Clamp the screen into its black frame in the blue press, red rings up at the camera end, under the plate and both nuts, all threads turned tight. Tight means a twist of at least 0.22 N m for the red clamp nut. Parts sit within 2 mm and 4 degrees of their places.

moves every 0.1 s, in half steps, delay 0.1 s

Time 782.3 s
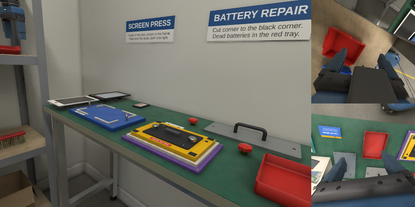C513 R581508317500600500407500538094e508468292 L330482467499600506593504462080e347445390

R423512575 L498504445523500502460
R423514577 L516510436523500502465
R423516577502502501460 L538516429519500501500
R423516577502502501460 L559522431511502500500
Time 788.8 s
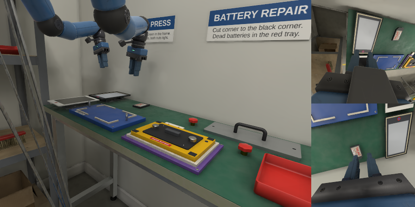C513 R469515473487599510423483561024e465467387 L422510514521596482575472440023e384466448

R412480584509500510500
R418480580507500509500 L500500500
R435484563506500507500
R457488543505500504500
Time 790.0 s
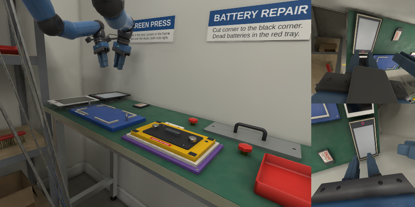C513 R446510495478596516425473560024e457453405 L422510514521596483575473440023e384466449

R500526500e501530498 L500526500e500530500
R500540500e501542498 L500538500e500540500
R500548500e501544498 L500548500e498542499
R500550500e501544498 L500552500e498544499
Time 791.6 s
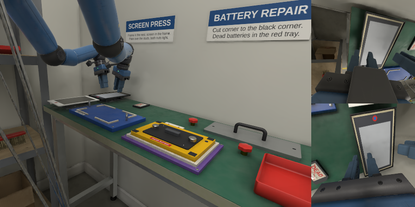C513 R446541495478596517425473560024e457485405 L422541514521596483575473440023e384497449

hold
hold
R499522497 L499522497
R497540497 L500540496499498497500
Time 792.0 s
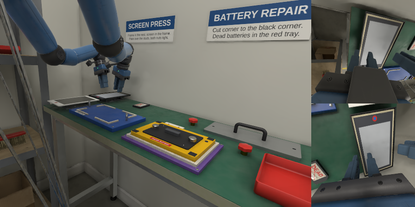C513 R446542495478596517425473560024e457484405 L422542514521596483575473440023e384497449

R496542499502500501500 L500542494
R495530502 L502532494
R492518503 L507518494
R491504507 L509504493
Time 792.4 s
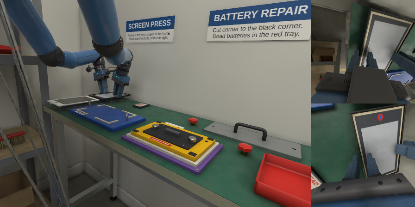C513 R445550495478596517425472560024e457484405 L422550513522596482576471441023e384498448

R491500507 L510500491
R492498505 L507498492
R492490505 L507492492
R493482502 L508484490
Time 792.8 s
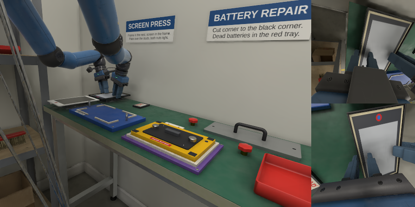C513 R444550495479596516424473560025e456483406 L423550512522596483576472441025e384499447

R495478496 L509484482
R496482488 L509488476
R495488492 L508492479
hold
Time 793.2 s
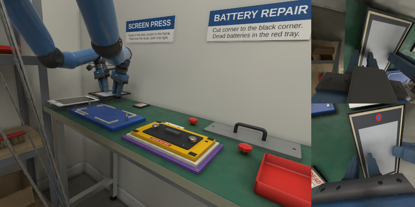C513 R445547493479596516424474560025e456485404 L424547509521596483576473441025e384500445

hold
hold
R493492506 L507498494
R494482504e499486502 L507488494e502488501
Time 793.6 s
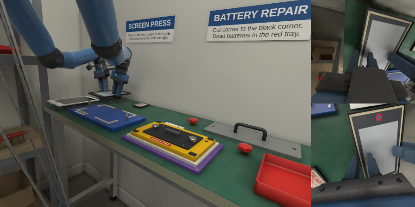C513 R445547493479596516424474560025e456486403 L424547509521596483576473441025e384500444

R494470504e499470502 L507474494e502472501
R492458505e499458502 L507462494e503460499
R492448503e499456502 L507452494e503458499
R492440505e500456500 L507444494e502456501
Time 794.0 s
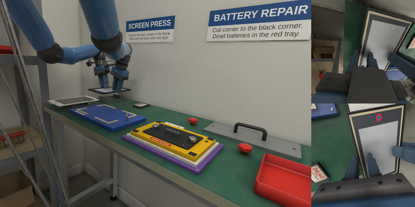C513 R445540493479596516424474560025e456481404 L424540509521596483576473441025e384495445

R493446506e499458502 L507450494e502458501
R493454506e499458502 L507458494e501460498
R494456504e499458502 L507460492e501460498
R492454503e500458500 L507460494e501458498
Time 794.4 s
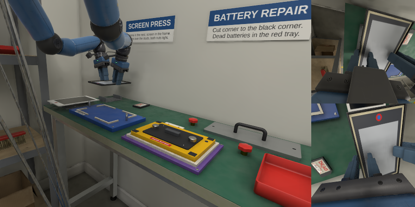C513 R445530493479597516424474560025e456471404 L424529509521596483576473441025e384485445

R492452505e499456502 L507456494e501458498
R492454505e499456502 L505458493e501458498
R492454505e499456502 L507458494e501458498
R492454503e499458502 L507458494e501458498
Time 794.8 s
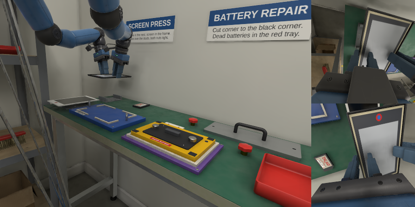C513 R445521493479597516424474560025e456462403 L424520509521596483576473441025e384476445

R493454506e499458502 L507458494e501458498
R493456506e499458502 L507460494e501460498
R494462504e499458502 L507466494e501460498
R492472503e499464502 L507478492e501466498
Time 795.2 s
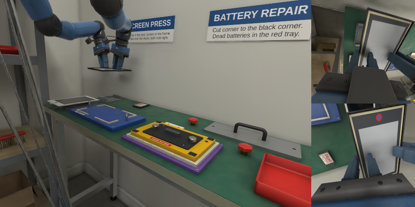C513 R445512493479596516424474560025e456453404 L424511509521596483576473441025e384467445

hold
hold
L507500494
hold
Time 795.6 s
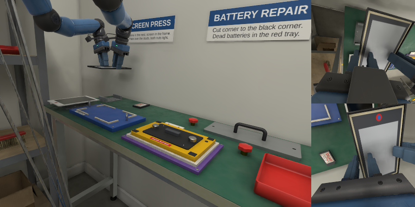C513 R445510493479597516424474560025e456448403 L424509509521596483576473441025e384462444

hold
R494500489503508503500 L511504483498510499500
R494506472503516503500 L516510470498518499500
R493512452501526503500 L523516457497526497500
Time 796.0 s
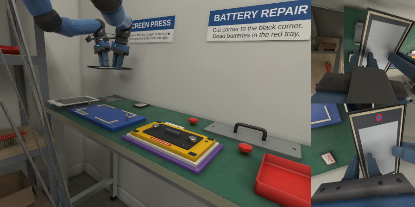C513 R445511491480596517427474563025e456450402 L425510508520596483573474437025e384462444

R493516441504532501500 L527520448497532497500
R493520435504536501500 L530524441497536497500
R493520435503536503500 L530524439496538499500
R493520435503538503500 L531526437496538499500
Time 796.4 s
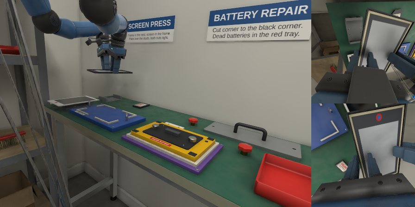C513 R445515477485597521444474579025e455462387 L429515498516596478557473422025e386464440

R492520437503538503500 L531526437496538499500
R493520440503536503500 L531526437496538499500
R493520441502536501500 L532526435496538499500
R493520441502538501500 L531526432496538499500
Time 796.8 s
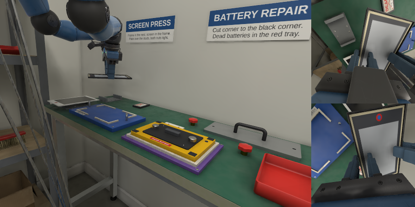C513 R444521462491597524468474591025e454470370 L436520487508596475533473409025e388466434

R493520441504538501500 L529526432494538498500
R494520444504536501500 L529526432494538498500
R495520447504536501500 L529526430496538499500
R495520447504538501500 L528526427496536500500
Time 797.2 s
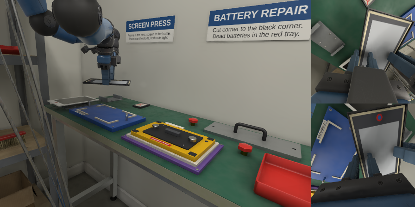C513 R443526448498597525495475597025e454474355 L442525474501596473506473404025e390468429

R495520447504538501500 L528526427496536500500
R496520449504536500500 L526526427496538500500
R495520451504536500500 L526526427496538500500
R497520452502538501500 L525526424496538500500
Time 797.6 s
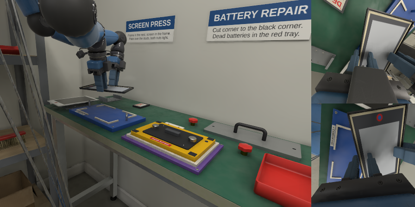C513 R442532435505597525521475594025e455476343 L448531460493596473479473406025e393469423

R497520452502538501500 L523528423496538500500
R499520452503536499500 L523528423496536500500
R500524455503536499500 L523528423496536500500
R501534460504532500500 L519538430496532500500
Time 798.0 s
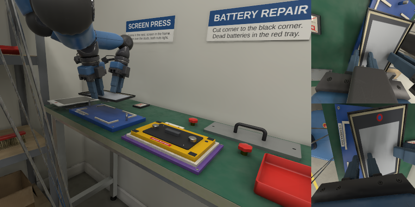C513 R441537423512597521547476585025e457476334 L454536446486596476454472416025e395470418

R502544468504526500500 L512550440496526500500
R502546484503518499500 L504550461496516500500
R503540499 L499544480497508501500
R502522505 L495528490
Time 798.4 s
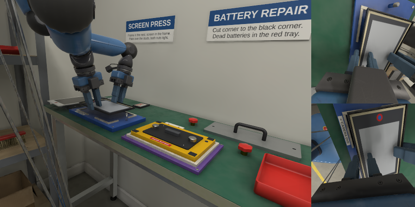C513 R441546416515597519560475576025e459475330 L458546436483596478441472424025e398469415

hold
hold
hold
R502502507 L491508495495498502500
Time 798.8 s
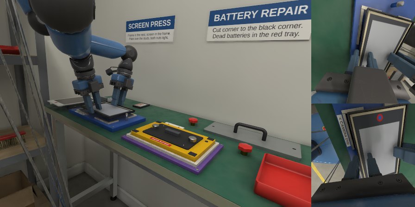C513 R441549416515597519560475576025e459475331 L458548436483596478440473425025e399469415

R499508508500498500500 L489514496494498504500
R499508508 L491514496
R502504507 L493510495497498503500
R503500508 L494506493
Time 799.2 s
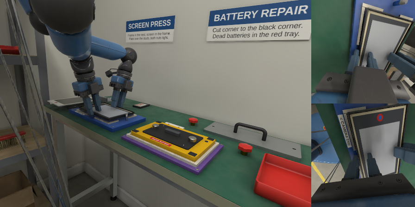C513 R441550416515597518560477577025e458476332 L457550437483596477441471425024e400468416

hold
hold
R502496507
L494502493495500502500
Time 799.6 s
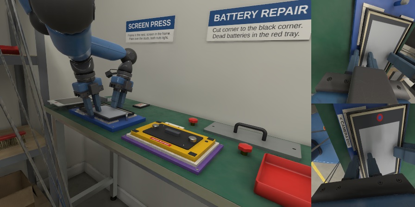C513 R441551416514597518560477577025e458476332 L457550436483596477441471424025e400468416

R502500507 L493506495
R503504508 L493508495
R503504508 L494508493
R502504507 L494508493
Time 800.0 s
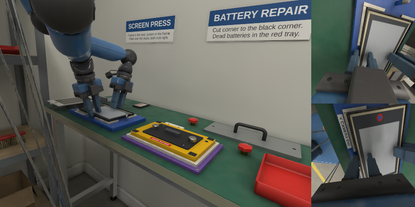C513 R441552416515597518560477577025e458476332 L457551437483595476441470425025e400468417

hold
L494504493
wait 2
R498496499 L500502500
R492490493 L504496506
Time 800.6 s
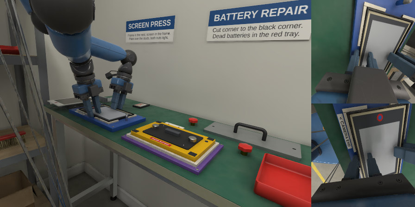C513 R441552416515597518560477577025e458476332 L457552437483596476441470425024e401468417

R491468490 L505474510
R491448495500496500500 L501448513500496500500
R484444507500480500500 L473442526502480501500
R478450519502462501500 L442450540502462501500
